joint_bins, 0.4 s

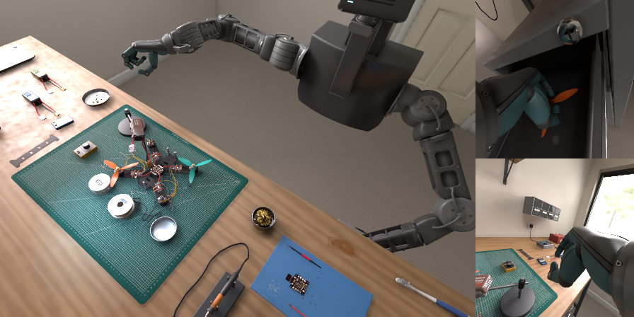R joints 113 107 -93 126 -144 69 -98, 477 -582 1068, 61 -18 -77, 44 -73 52, 5, tips 17 33 107, 18 62 108, 6 43 74, -10 40 66. L joints 50 48 -98 87 -164 60 -67, 506 327 493, 0 0 -100, -80 -60 0, 10, tips 17 -29 107, 17 -65 108, 6 -43 74, -10 -40 66. Torso joints 193. Base. Camera 916 131 1596, -53 -34 -78, -59 81 5

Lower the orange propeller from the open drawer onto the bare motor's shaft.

128 128 128 128 128 128 128 13 128 128 128 128 128 128 128 128 128 128 128 128 127 127 128 126 127 126 129 28 128 128 128 128 128 128 128 128 128 128 128 128 128 128 128 128
